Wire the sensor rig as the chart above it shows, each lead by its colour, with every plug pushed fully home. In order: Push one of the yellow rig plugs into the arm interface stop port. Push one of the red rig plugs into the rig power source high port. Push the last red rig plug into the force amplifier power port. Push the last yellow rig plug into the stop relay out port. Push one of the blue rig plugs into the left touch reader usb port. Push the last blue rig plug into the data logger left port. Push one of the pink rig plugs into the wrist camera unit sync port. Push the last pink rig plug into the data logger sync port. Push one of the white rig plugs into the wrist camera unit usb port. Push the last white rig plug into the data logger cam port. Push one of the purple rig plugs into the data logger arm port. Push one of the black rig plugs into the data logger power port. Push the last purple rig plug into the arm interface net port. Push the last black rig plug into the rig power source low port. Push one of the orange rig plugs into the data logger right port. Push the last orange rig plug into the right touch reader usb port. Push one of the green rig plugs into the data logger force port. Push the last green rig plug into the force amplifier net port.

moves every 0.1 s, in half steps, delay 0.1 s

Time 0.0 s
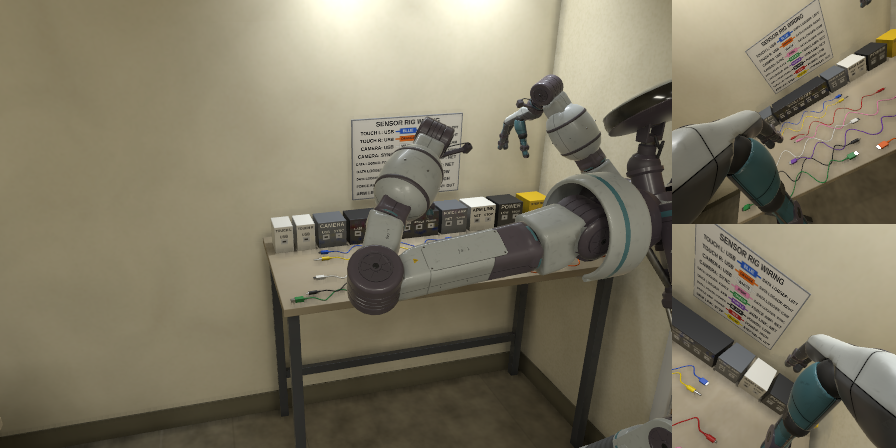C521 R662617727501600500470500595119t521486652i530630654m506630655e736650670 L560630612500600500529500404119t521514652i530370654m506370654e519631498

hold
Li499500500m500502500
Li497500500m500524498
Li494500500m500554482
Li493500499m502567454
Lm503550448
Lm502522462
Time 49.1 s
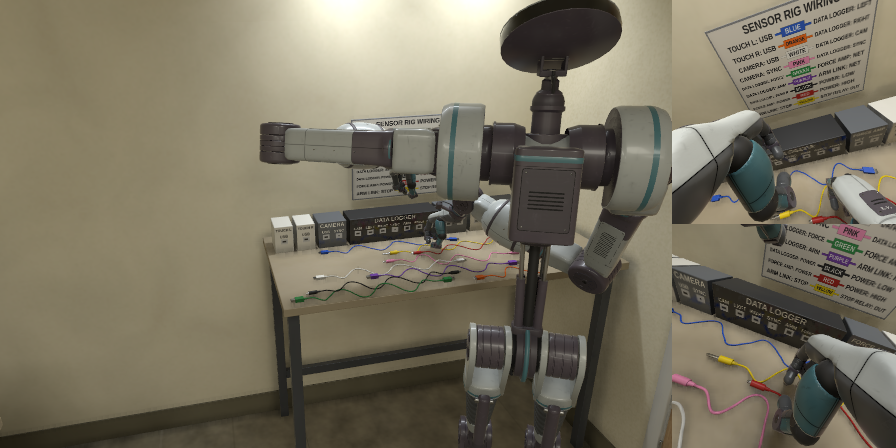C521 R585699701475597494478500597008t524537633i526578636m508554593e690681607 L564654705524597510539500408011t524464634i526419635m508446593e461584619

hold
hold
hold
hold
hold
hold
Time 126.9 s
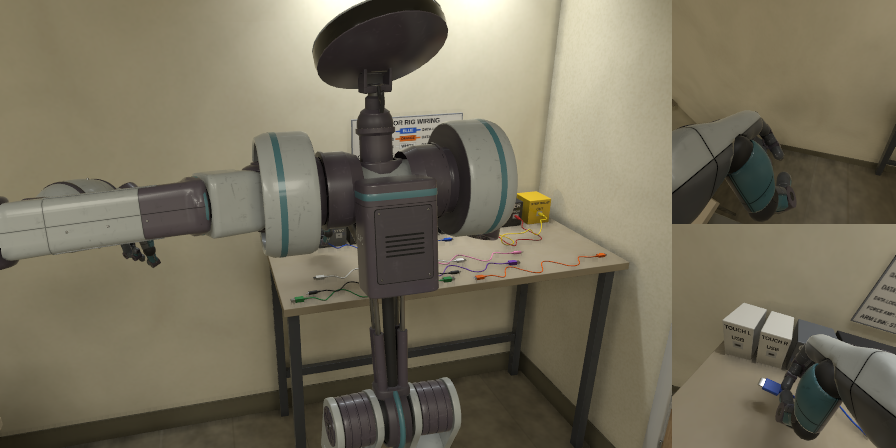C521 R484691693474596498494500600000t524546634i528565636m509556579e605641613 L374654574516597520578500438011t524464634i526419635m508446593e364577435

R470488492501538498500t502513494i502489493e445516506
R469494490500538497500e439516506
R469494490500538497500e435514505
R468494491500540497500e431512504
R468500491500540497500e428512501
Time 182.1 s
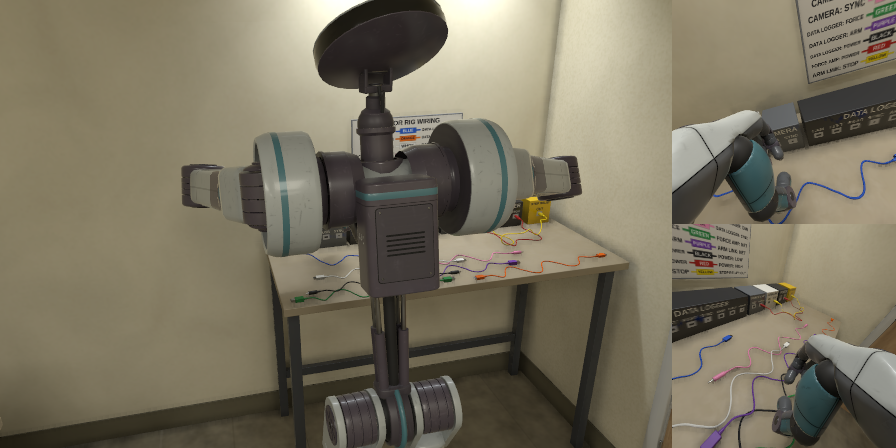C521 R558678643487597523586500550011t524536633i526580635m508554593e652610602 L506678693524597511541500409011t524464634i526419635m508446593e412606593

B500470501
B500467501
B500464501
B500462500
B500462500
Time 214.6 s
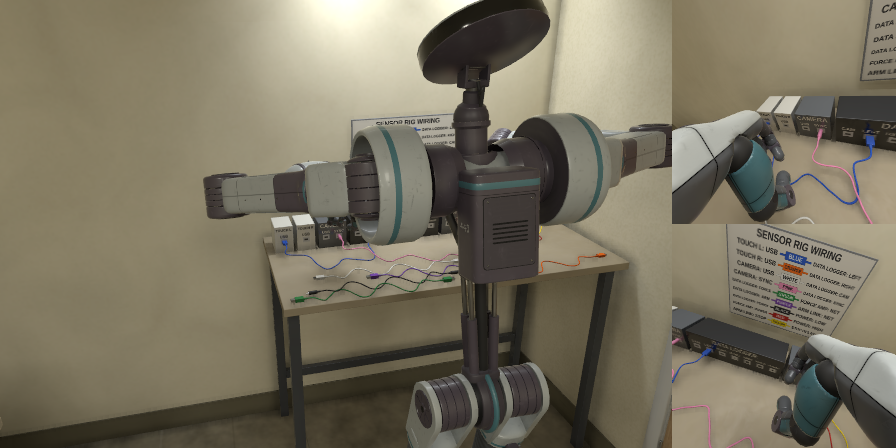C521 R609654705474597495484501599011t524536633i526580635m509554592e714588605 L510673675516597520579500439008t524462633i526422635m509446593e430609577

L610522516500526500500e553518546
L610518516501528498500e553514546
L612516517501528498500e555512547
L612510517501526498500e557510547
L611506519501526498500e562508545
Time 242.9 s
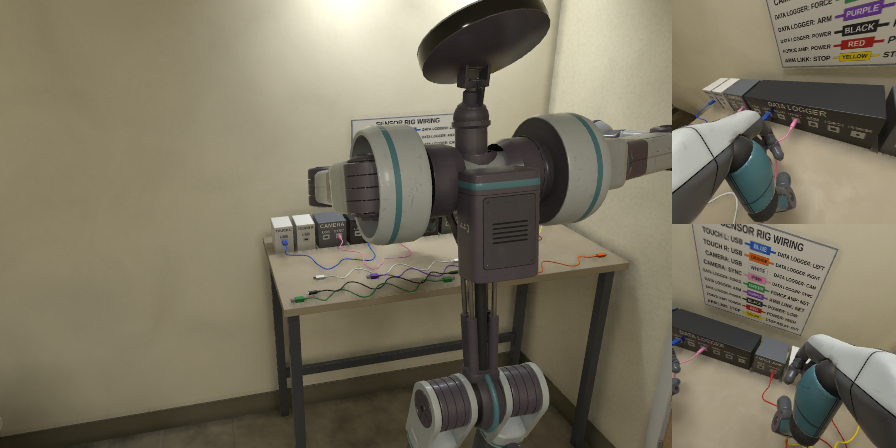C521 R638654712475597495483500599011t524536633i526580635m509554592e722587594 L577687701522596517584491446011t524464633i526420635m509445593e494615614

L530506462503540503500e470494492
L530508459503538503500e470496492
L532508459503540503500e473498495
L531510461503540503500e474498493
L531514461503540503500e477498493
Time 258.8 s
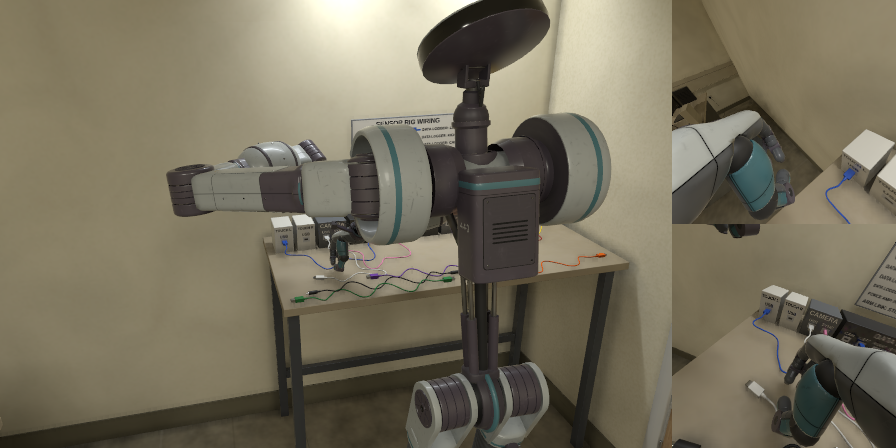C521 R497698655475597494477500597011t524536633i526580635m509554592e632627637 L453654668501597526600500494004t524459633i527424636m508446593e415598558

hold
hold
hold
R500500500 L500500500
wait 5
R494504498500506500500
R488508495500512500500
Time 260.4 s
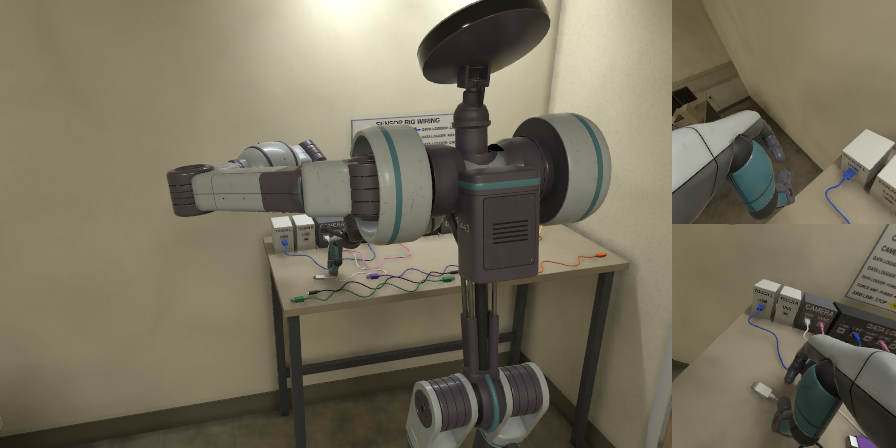C521 R493701653474597498493501600011t524536633i526580635m509554592e624632635 L453654668501597526600500494004t524459633i527424636m508446593e415598558

R488528492500514500500
R495528496
R498522499
R502514501
hold
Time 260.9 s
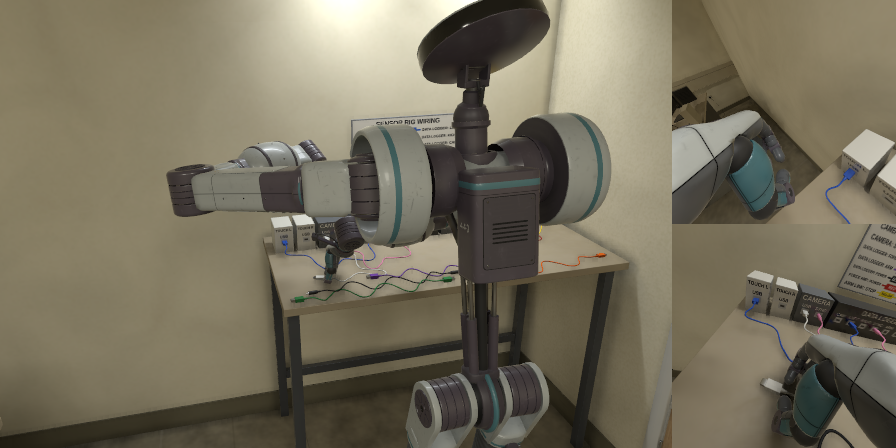C521 R490707652474597500503501600011t524536633i526580635m509554592e618637632 L453654668501597526600500494004t524459633i527424636m508446593e415598558

L500502500
R500504500t499500501
Rt499501501i500499501
R500502500t499504501i500496501
R500500500
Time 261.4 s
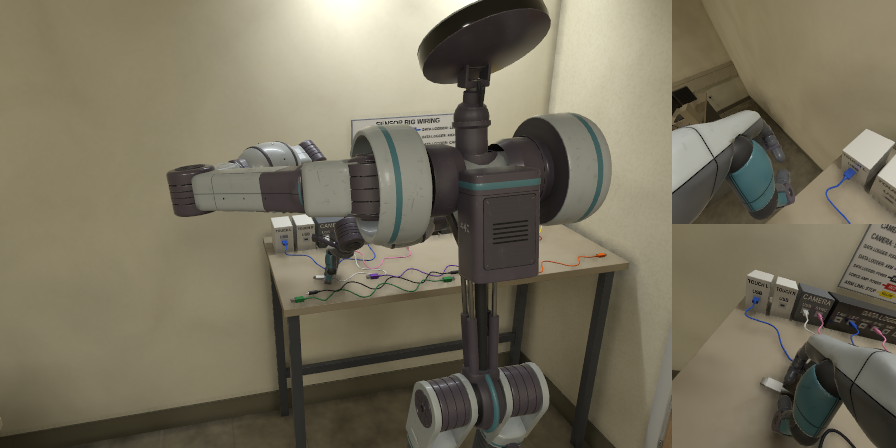C521 R490707652474597500503500600010t524537633i526580635m509554592e618637632 L453654668501597526600500494004t524459633i527424636m508446593e415598558

R500500500i501495500
Rt500502500i501495500
Rt500502500i500495500
Rt500503500i500495500
Rt500503500i500495500
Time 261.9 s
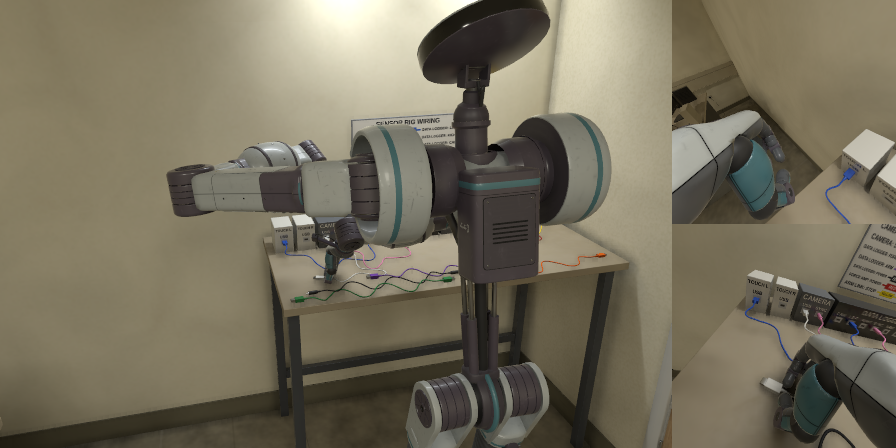C521 R490707652474597500503501600002t524541633i527572636m509554592e618637632 L453654668501597526600500494004t524459633i527424636m508446593e415598558

Rt500504500i501495500
Rt500504500i501495500
Rt500504500
Rt500501500
Rt500502499i500497498
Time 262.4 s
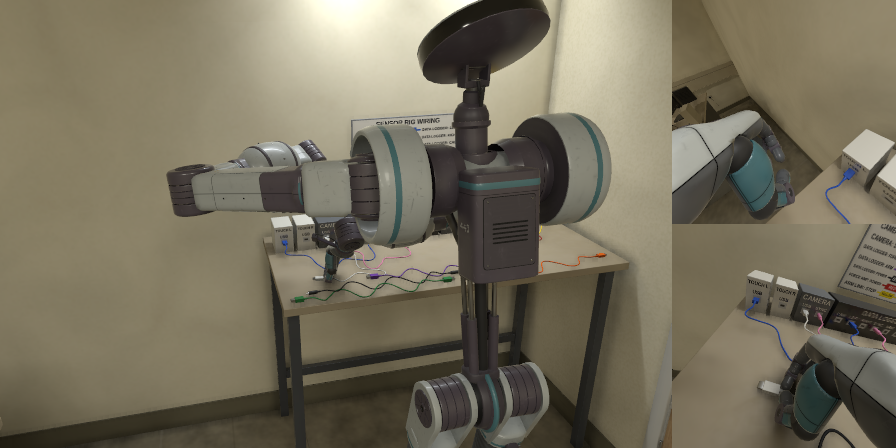C521 R490707652474597500503500600000t524545633i528566636m509554592e618637632 L453654668501597526600500494004t524459633i527424636m508446593e415598558

Rt501504498i501495497m500500497
Rt501505498i501494497m500499496
hold
Rt501506497i501494497m500500496
Rt501507497i501494497m500500496
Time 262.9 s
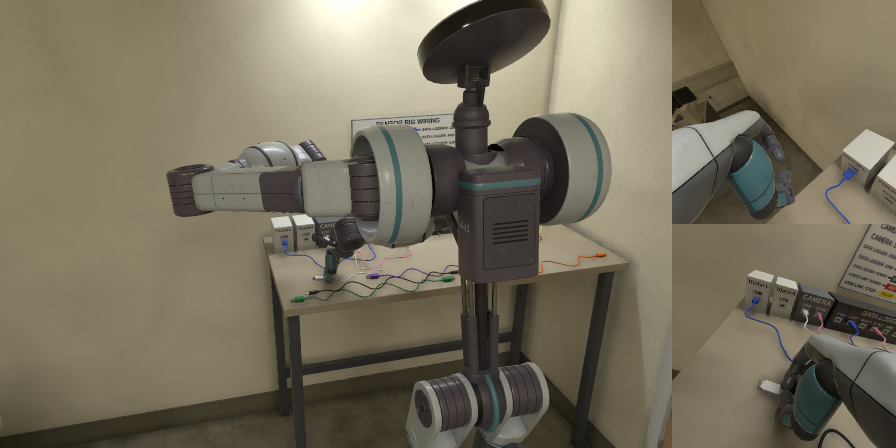C521 R490707652474597500503501600000t524545633i528565636m509554589e618637632 L453654668501597526600500494004t524459633i527424636m508446593e415598558

Ri501493496m500500496
Rt501508497m500500496
R500498500 L497500500
R500484503t501508496i502492496m500500496e499486507 L483500496
R503466508500504500500e501478511 L465500491
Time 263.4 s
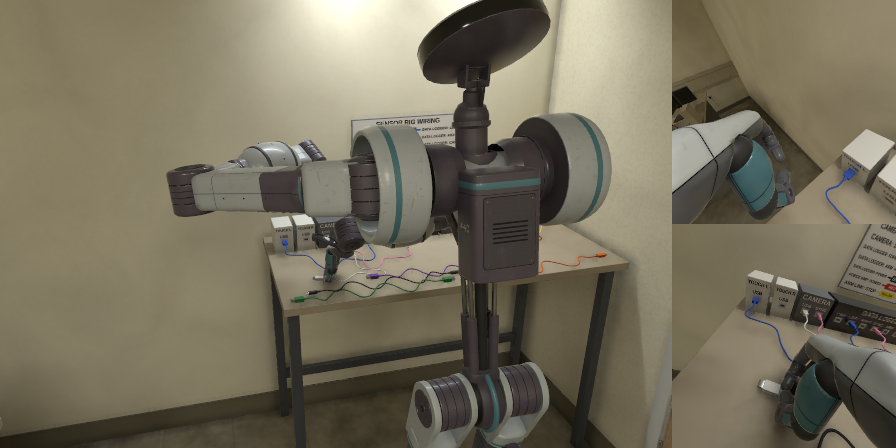C521 R490707652474597500503501600000t524546634i528565635m509554583e618637632 L452654668501597526600500494004t524459633i527424636m508446593e415598558

R511448518500514500500e501476511 L452500488
R519444527500522500500t501509496m500501498e501480508 L446500486
R526440538501530498500t501508496i500493496e498482509 L448500487
R532444546501534498500t501509496i500492495m500502499e495482509 L457500489
R535458548498538499500m500501499e495488506 L475502495
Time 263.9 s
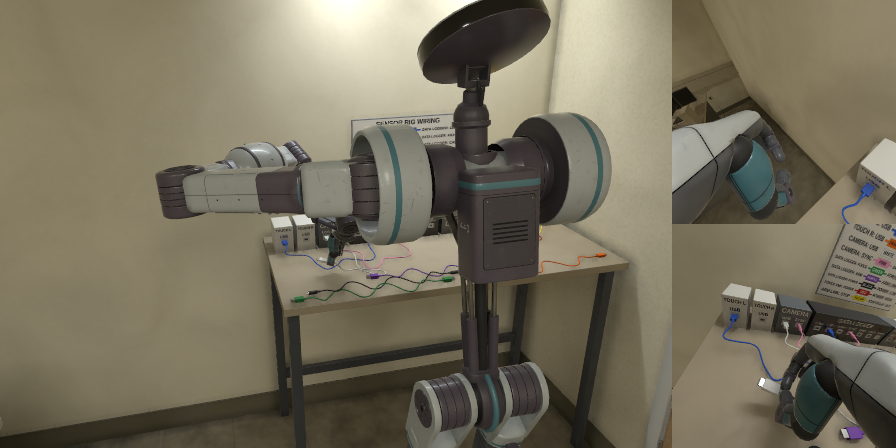C521 R494693659474596505520500598000t524546634i528564636m509555579e619632635 L440654665501597526600500494004t524459633i527424636m508446593e411597550

R535470551498538499500
R535480551500538497500
R535490551501538498500
R534494550501538498500
R534496550501536498500e486498501
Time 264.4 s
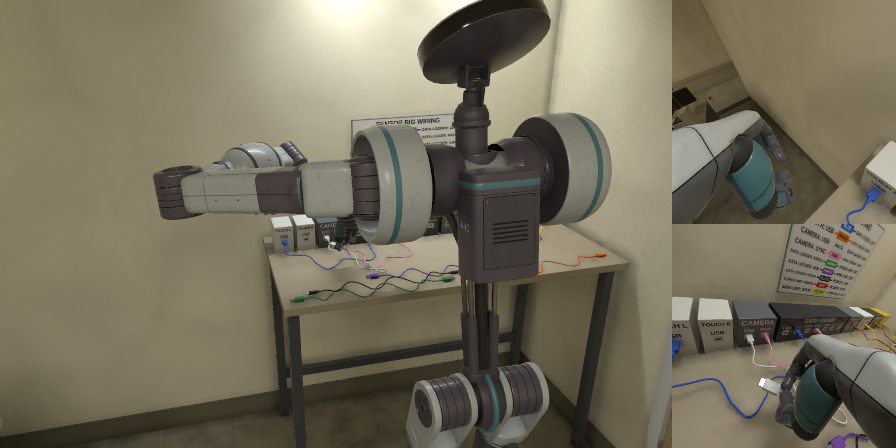C521 R504687672477596513551501586000t524546634i528564636m509556578e617631635 L438654665501597526600500494004t524459633i527424636m508446593e410596548

R534498550501536498500e484498500
R535502551501538498500e483502498
R535506548500538500500t501508496e481506497
R535510548500538500500e480506496
R534510550501536498500
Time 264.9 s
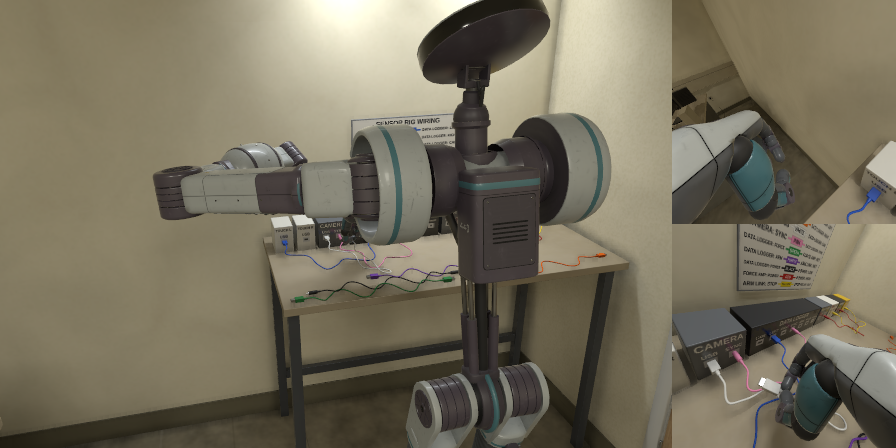C521 R513687685482597519577501564000t524546634i528564636m509556578e614632635 L438654665501597526600500494004t524459633i527424636m508446593e410597548

R534508550501536498500
R535512548501536498500
R533512547501536498500
R529510543501532498500
R524510536500526500500
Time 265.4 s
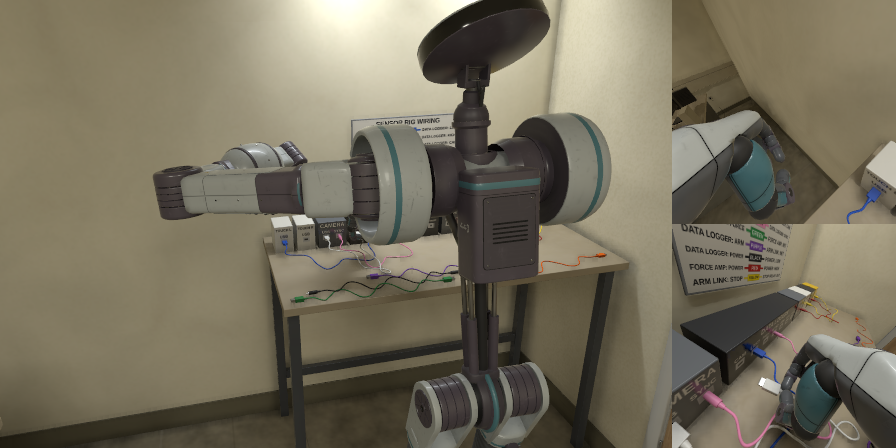C521 R522690698490597524593500536000t524546634i528564636m509556578e608633634 L438654665501597526600500494004t524459633i527424636m508446593e410597548

R519508527500520500500
R517506520501516498500e486492501
R509502511501510498500
R502500504t501506497i501494497
Rt501504498i501496498
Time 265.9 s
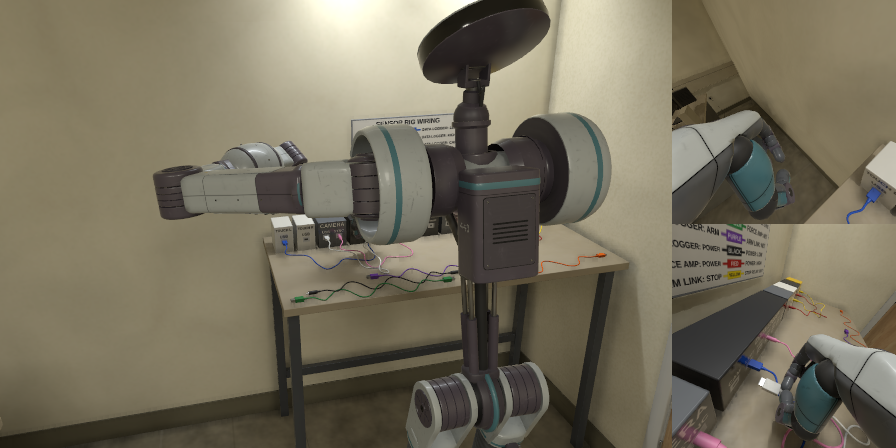C521 R526692704494597525597500522000t524546634i528564636m509556578e603632633 L438654665501597526600500494004t524459633i527424636m508446593e410596548

Rm500500501
Rm500500502
hold
L498500499
hold
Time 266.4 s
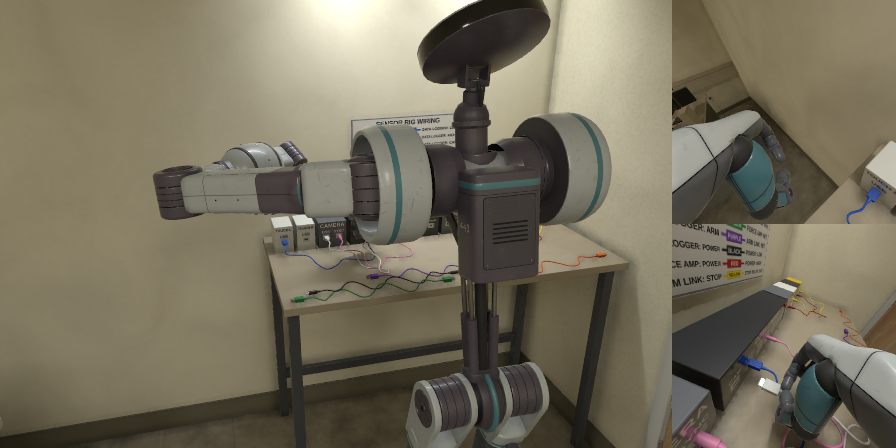C521 R525692704494597525597500522000t524546634i528564636m509556580e603632633 L438654665501597526600500494004t524459633i527424636m508446593e410596548

hold
hold
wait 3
R498506509496500505500
R494512516492500509500
R492518522490500512500
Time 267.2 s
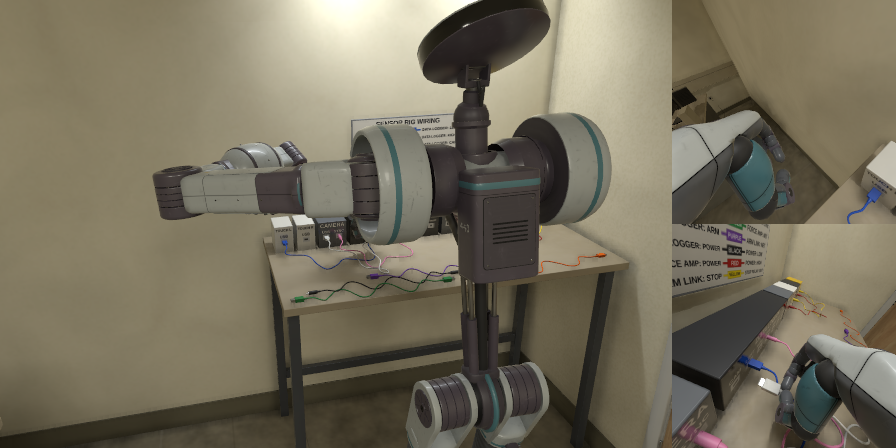C521 R525692704493597524597501523000t524546634i528564636m509556580e603632633 L438654665501597526600500494004t524459633i527424636m508446593e410596548

R492520522488500514500t501505497i501495497
R493518523490500515500t501506497i501494497m500500499 L500500500
R493514520491502513500t501507497i501494496
R494508519i501493496
R494504516497500503500i501494496m500500499
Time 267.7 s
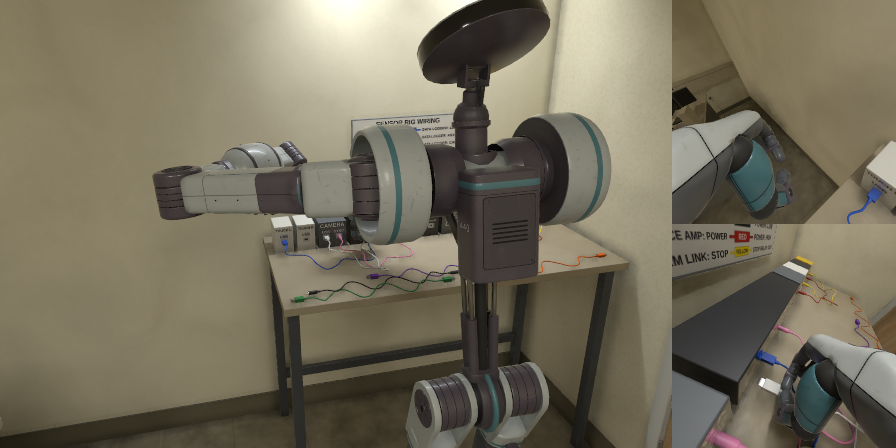C521 R523697710482597514597514521000t524546634i528564636m509556580e600632633 L438654665501597526600500494004t524459633i527424636m508446593e410596548

R497502510t501506497i501494497
Rt501504498i501496498
R502500501m500500501
hold
hold
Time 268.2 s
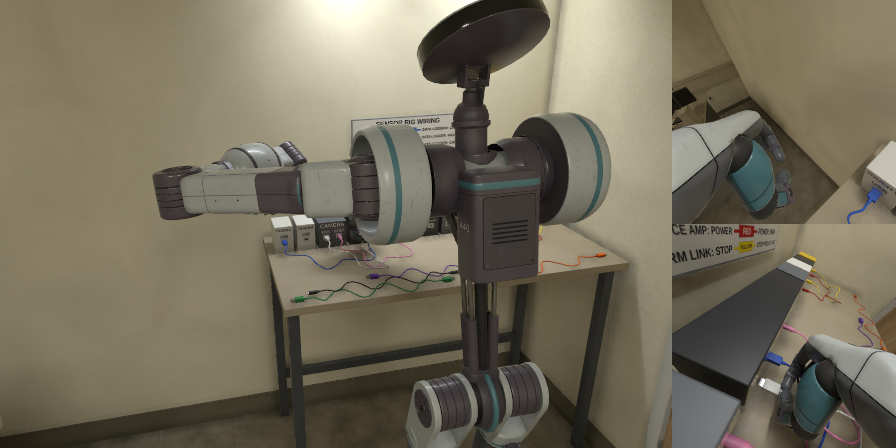C521 R522698712481597513596516521000t524546634i528564636m509556579e598632633 L438654665501597526600500494004t524459633i527424636m508446593e410596548

hold
R499500502
R497500503 L500500500
R498500506
R498500506
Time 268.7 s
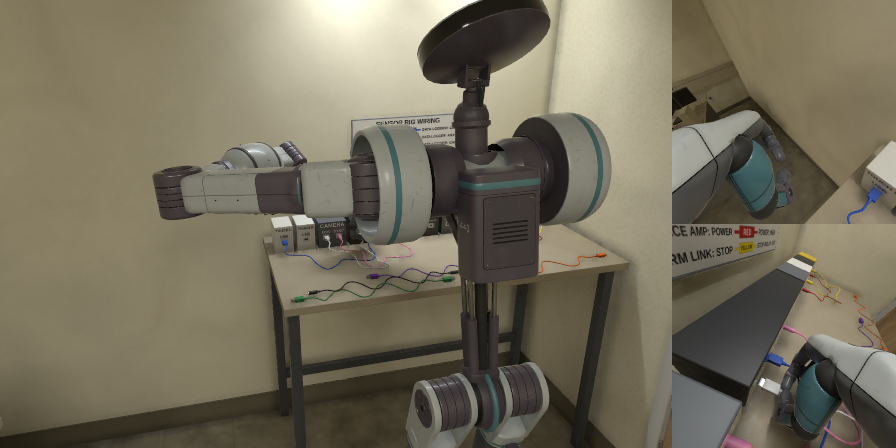C521 R522697712481597513596516521000t524546634i528564636m509556580e598631633 L438654665501597526600500494004t524459633i527424636m508446593e410596548

R498500506
R498500506
hold
Rt501505498i501495497
Rt501506497
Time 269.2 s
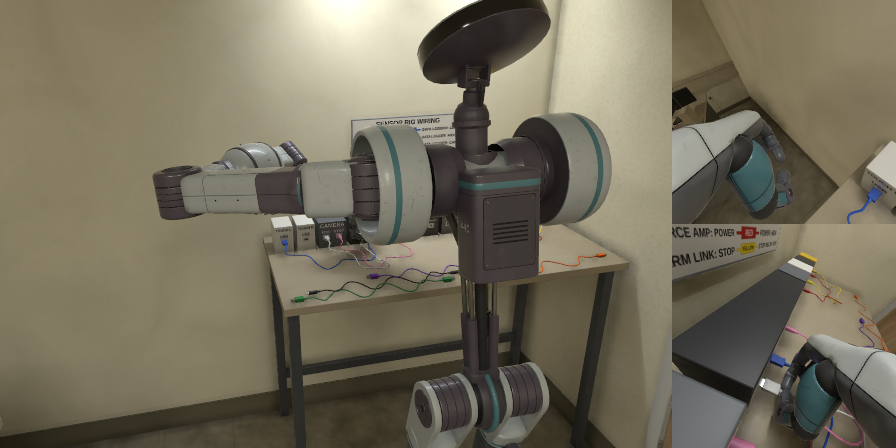C521 R521697713481597513596516521000t524546634i528564636m509556580e596631632 L438654664501597526600500494004t524459633i527424636m508446593e410596548

Rt501507497i501494496m500500499
Rt501508496i501493495
Rt501509496i501492495
hold
hold
R500498503
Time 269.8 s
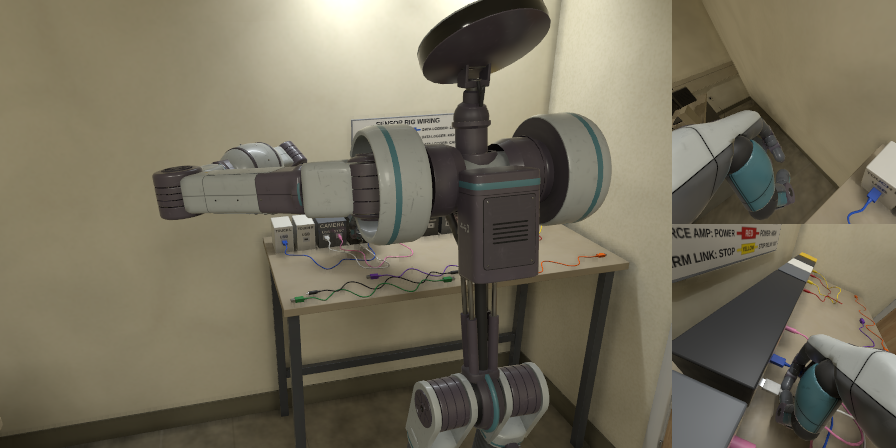C521 R521697714481597513596516521000t523546634i528565636m509556579e596631632 L438654665501597526600500494004t524459633i527424636m508446593e410596548

R500496503
R499496507
R499498510
R498500511
R497500513
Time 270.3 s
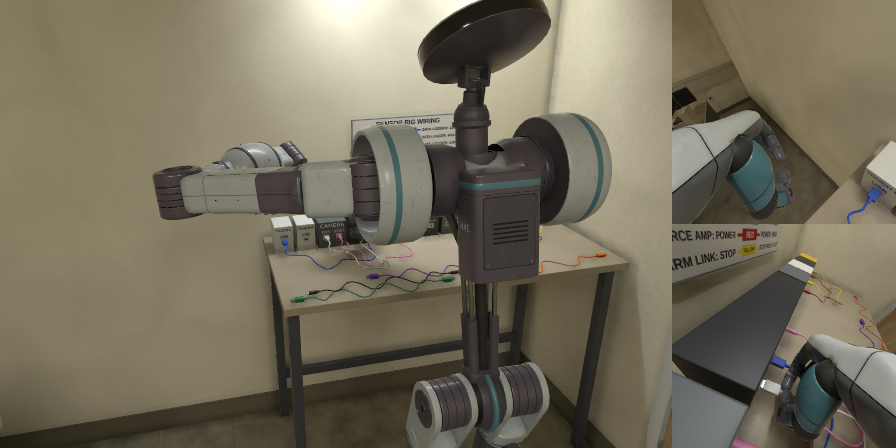C521 R521697714481597513596516521000t523546634i528565636m509556579e596630633 L438653664501597526600500494004t524459633i527424636m508446593e410596548

R495500515
R497500516
hold
hold
hold
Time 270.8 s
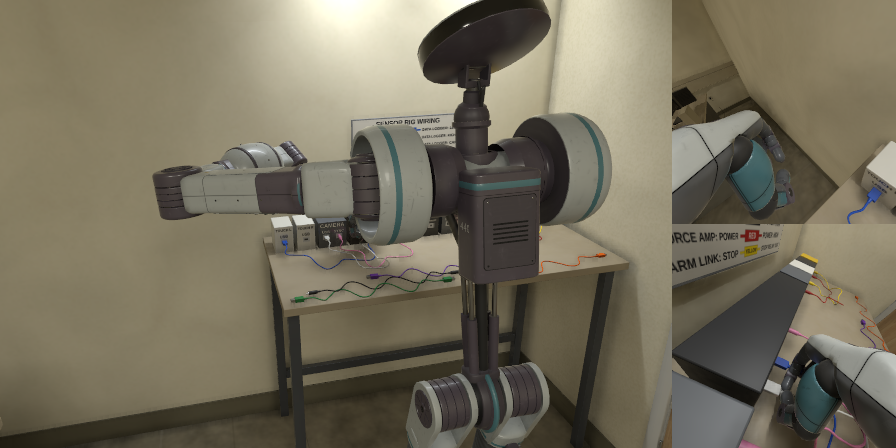C521 R521697715481597513596516521000t522546634i528565636m509556579e594629632 L438653664501597526600500494004t524459633i527424636m508446593e410596548

R500502506t503508496
R500502503t503505497i501496497m500499503
R500502500t502499498i500504498m500500507
R501500498t502495500i499510500m500499513
R501500498t501494500i498511500
R501500498i499509501
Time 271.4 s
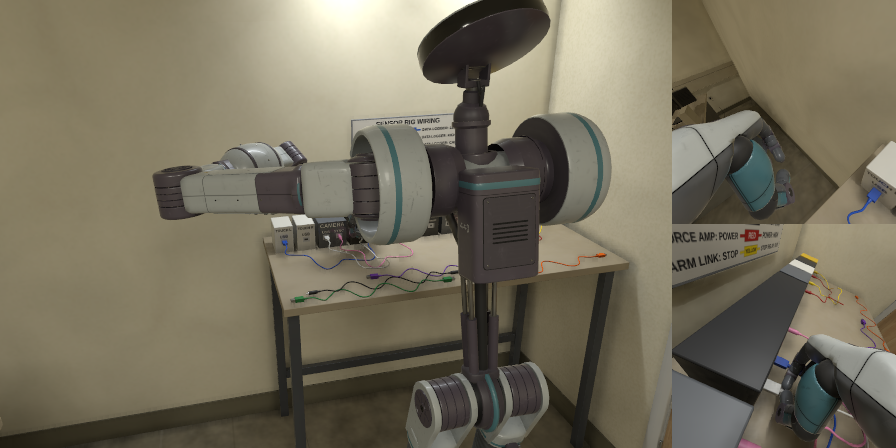C521 R521697715481597513596516521000t524545632i528569634m509555586e595630633 L438654665501597526600500494004t524459633i527424636m508446593e410596548

Rt500498500i499504500
Rm500500501
R502496501
R503490500i500502501
R503474497e515488510
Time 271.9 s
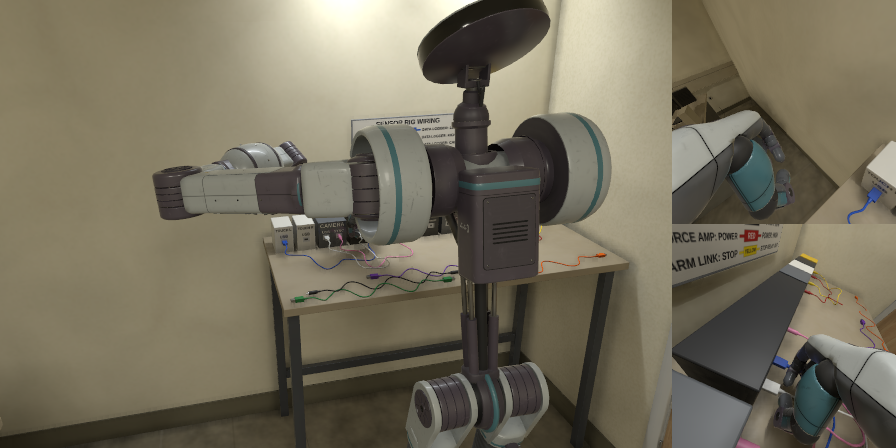C521 R521697715481597513597516521004t524541633i527576635m509554593e595630632 L438654664501597526600500494004t524459633i527424636m508446593e410596548

R502464491500498500500i500500501
R505464478501486498500i500499500
R511476462501476498500
R517488449503466497500
R520492443503462497500
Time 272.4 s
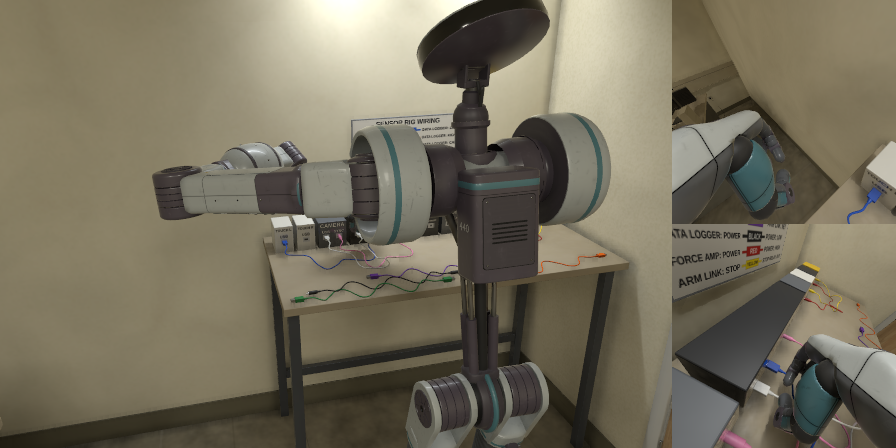C521 R522690711481597513594515529005t524541633i526576636m509554593e604629635 L438654665501597526600500494004t524459633i527424636m508446593e410596548

R521496442501460498500e588510502
R519496445503460500500e584504501
R517494449503460500500e577498500
R516494451501462498500e572498499
R518492452501462498500e569496499
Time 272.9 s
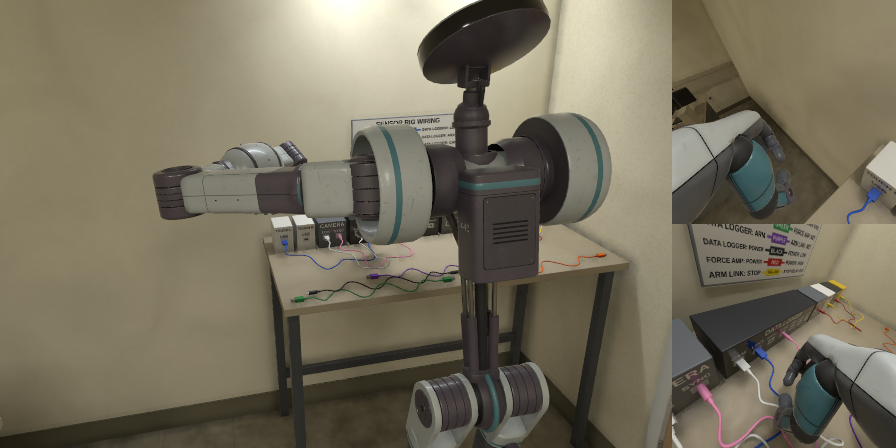C521 R527688696479597510579511560004t524541633i526576636m509554593e625632635 L438654665501597526600500494004t524459633i527424636m508446593e410596548

R518494452503460500500e569494496
R518494452503460500500e569492493
R517496449503460500500e567492492
R519504448503460500500e567494489
R517506449504462501500e569494488
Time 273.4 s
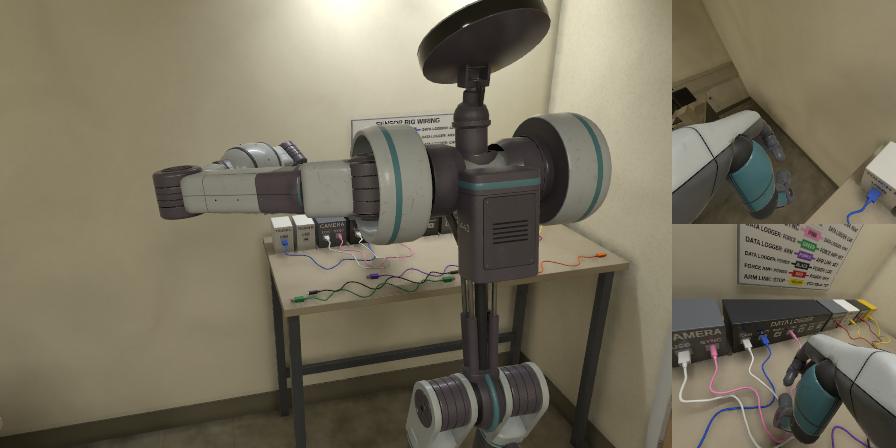C521 R532686683478597506554507584004t524541633i526576636m509554593e643630634 L438654665501597526600500494004t524459633i527424636m508446593e410596548

R517506449503462503500
R517510446503460503500
R519510448503460503500
R520512446503462503500e564490481
R519520448503462503500e561490478
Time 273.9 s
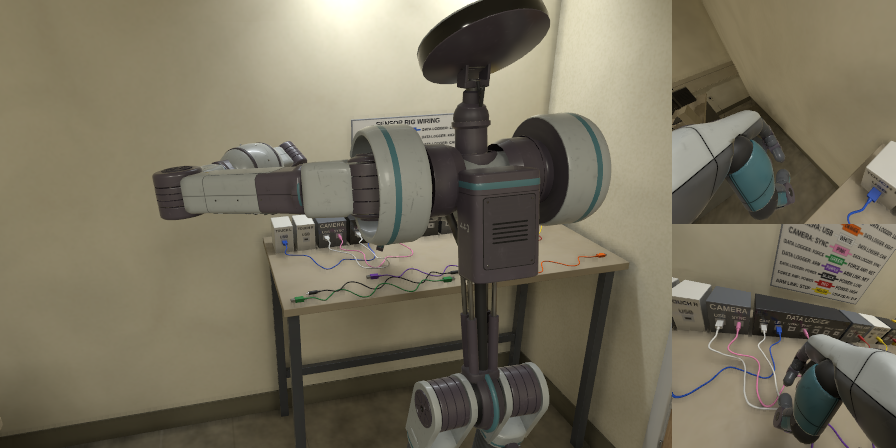C521 R537688670476597502521503598004t524541633i526576636m509554593e660629630 L438654665501597526600500494004t524459633i527424636m508446593e410596548

R517528449503462503500e556496477
R516534453502466504500e551500478
R514534459500470503500e544502480
R510526469500476503500e534502482
R508520478502482501500e524500484
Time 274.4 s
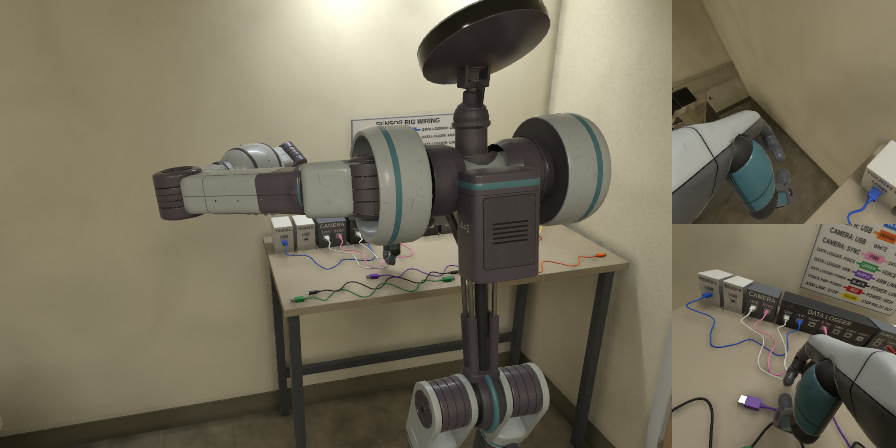C521 R541695657475597497490501600004t524541633i526576636m509554593e673628625 L438654665501597526600500494004t524459633i527424636m508446593e410597548

R505514485e513500490
Re505500497
R500500500499500502500
hold
hold
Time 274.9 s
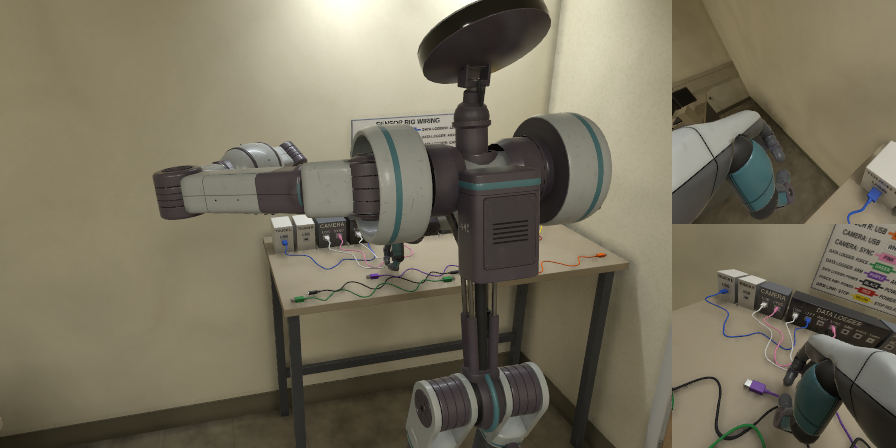C521 R542698653475597495482500598004t524541633i526576636m509554593e676628623 L438654664501597526600500494004t524459633i527424636m508446593e410596548

hold
hold
hold
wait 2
R484512500t500496500i499503499
R470522501500498500500i499504499
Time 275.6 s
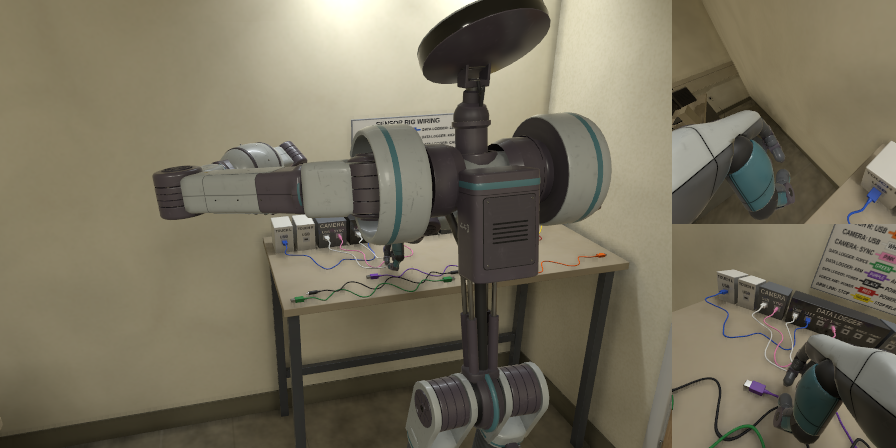C521 R542698654474597495482500598004t524541633i526576636m509554593e676628623 L438654665501597526600500494004t524459633i527424636m508446593e410596548

R463536500500496500500
R467540501i500502500e468520507
R483538498
R494526500
R501514498
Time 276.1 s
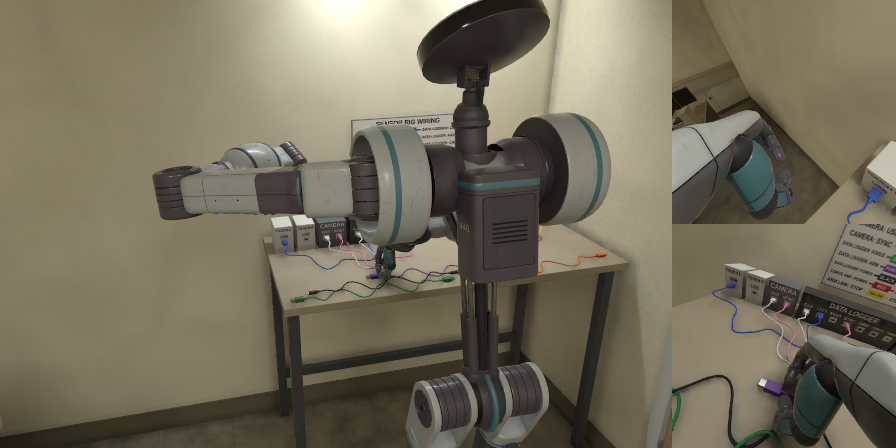C521 R535706654475597495480500598010t524537633i526580635m509554593e669633624 L438654665501597526600500494004t524459633i527424636m508446593e410597548

hold
Rt500499501
hold
Rt500501501i500499501
Rt500504501i500496501
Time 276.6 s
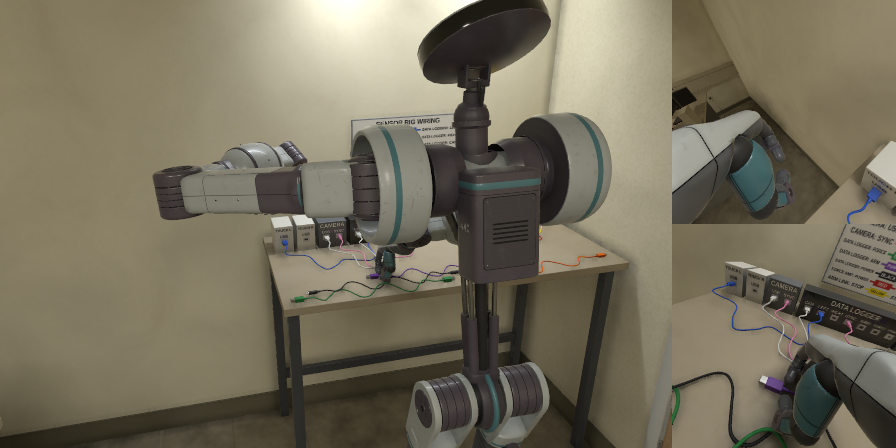C521 R535708653474596495480500598010t524537633i526580635m509554593e669634624 L438654665501597526600500494004t524459633i527424636m508446593e410596548

R499500502
Ri501495500
Rt500502500i501495500
R502500501t500502500i501495500
Rt500502500i500495500
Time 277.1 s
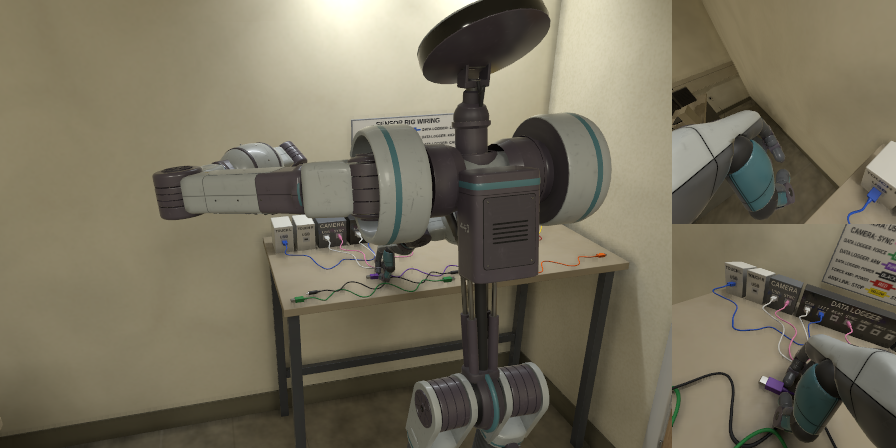C521 R534707654474596495480500598002t524542633i527574635m509554593e669634624 L438654665501597526600500494004t524459633i527424636m508446593e410596548

Rt499503500i500495500
Rt500499500i500499500
Rt500502499i501497498m500500499
Rt500505497i501495496m500499496
Rt500507497i501493496
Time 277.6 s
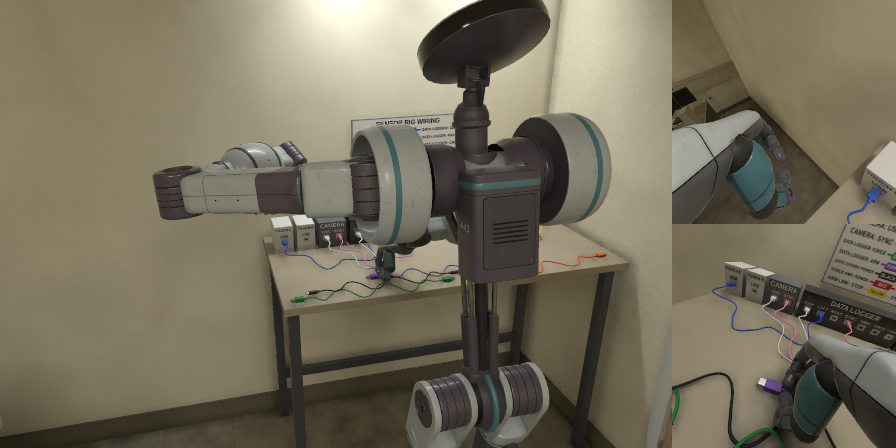C521 R535707654474597495480500598000t524542633i527571636m509554592e669634624 L438654665501597526600500494004t524459633i527424636m508446593e410596548

Rm500500496
Rt501506498i501494497m500500498
Rt500502499i500498499m500500501
Rt500499500i500501500m500500502
hold
Rt500498500i500501500
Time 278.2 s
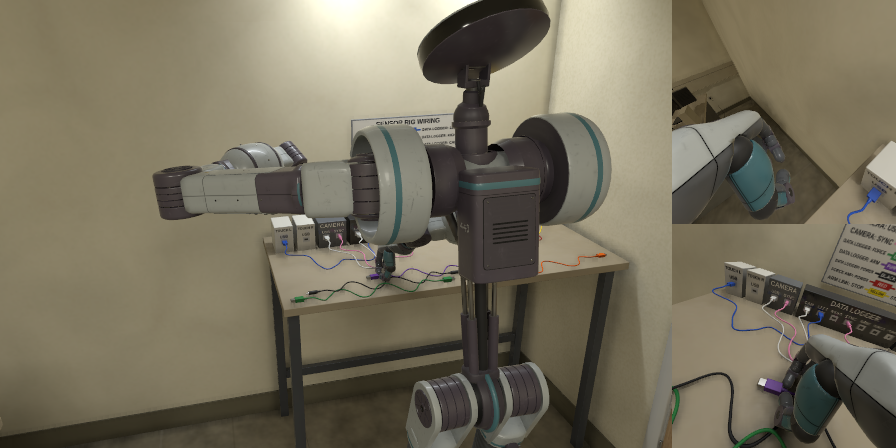C521 R535707654474597495480500598000t524542633i527572636m509554590e669634624 L438654665501597526600500494004t524459633i527424636m508446593e410596548

Rt500498500i500502500
Rt500496500i499504500
Rt500495500
hold
Rt500499500i500501500
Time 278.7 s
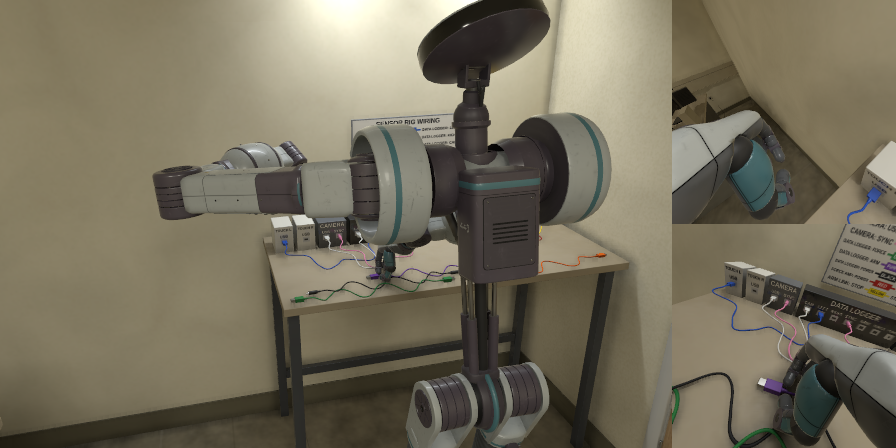C521 R535707654474597495480500598007t524538633i526576636m509554590e669634624 L438654665501597526600500494004t524459633i527424636m508446593e410596548

Rt500501500
Rt500502500
R502500501
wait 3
Ri500499500m499500503
Rt500504501i500495500
hold
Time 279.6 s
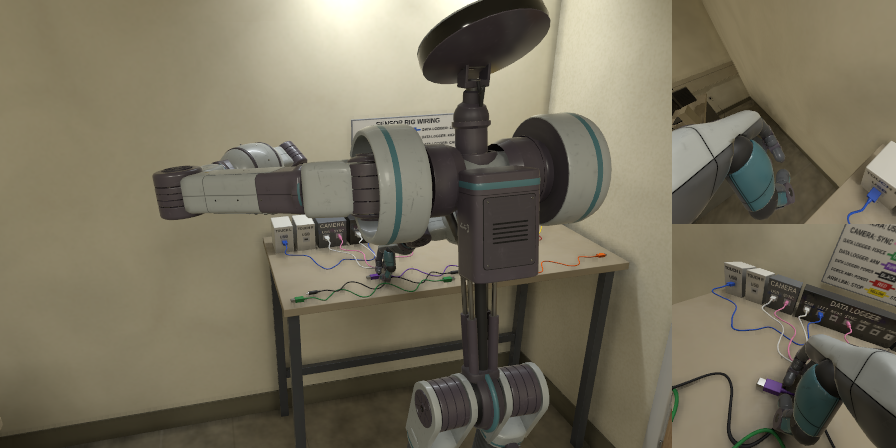C521 R535707654474597495480500598006t524539633i526576636m509554590e669634624 L438654665501597526600500494004t524459633i527424636m508446593e410596548

Rt500505500i501495500
Rt500504500i501495500
Ri501495500
Rt500503500i500495500
Rt500504500
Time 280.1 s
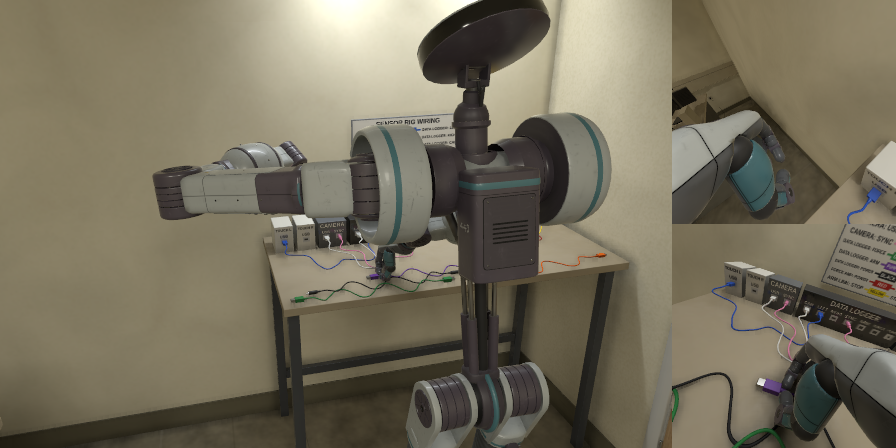C521 R535707654474597495480500598000t524545633i528568636m508554593e669634624 L438654665501597526600500494004t524459633i527424636m508446593e410596548

Rt500501500i500498499
Rt501504498i501495497m501500498
R502502501m501500496
hold
Rm500500496
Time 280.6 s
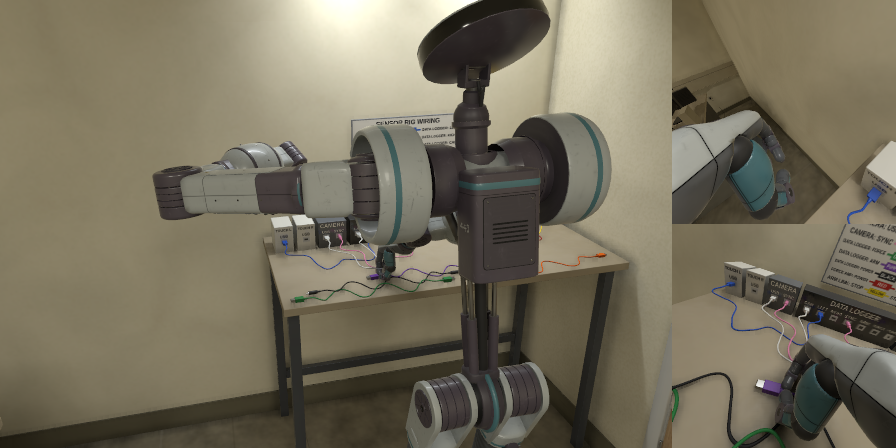C521 R535707654474597495480500598000t524546633i528566636m509554591e669634624 L438654665501597526600500494004t524459633i527424636m508446593e410596548

hold
Rm500500498
R500500500
R502486501
R503466505500502500500
R511446518500512500500
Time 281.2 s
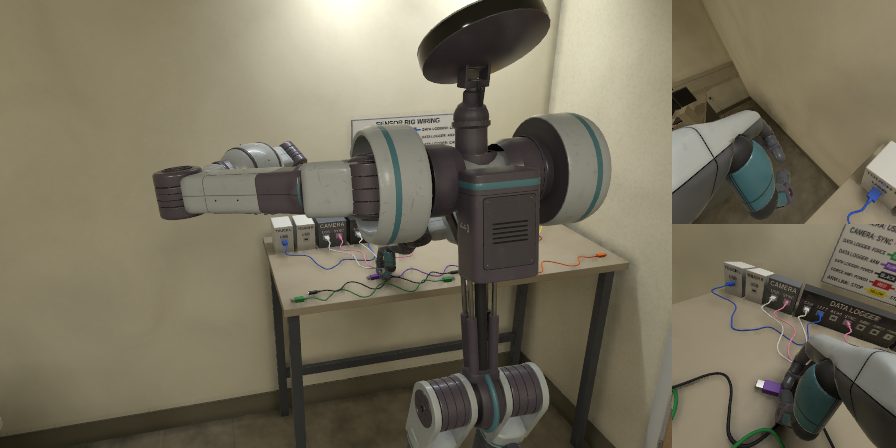C521 R535707654474597495480500598000t524546633i528566636m509554587e669634624 L438654665501597526600500494004t524459633i527424636m508446593e410596548

R518438528500522500500i501495498m500500498e502474513
R526436541498532499500e500474513
R529438549498536499500e495478512
R532454551500538497500e492488509
R535472551501540498500t501505498i501495497m500501499e488496508
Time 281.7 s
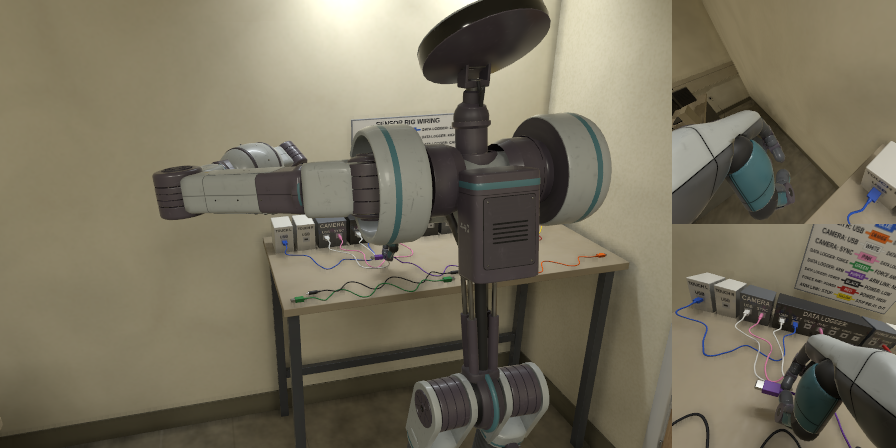C521 R541691662473596500501500600000t524546633i528566636m509554585e671628626 L438653665501597526600500494004t524459633i527424636m508446593e410596548

R534484550501540498500e486502507
R532488554501540498500t501507497i501494496m500501498e483502507
R532492554500540497500e481504507
R534494553500540497500t501504498i501496498e479504506
R534496553501540498500e478504507
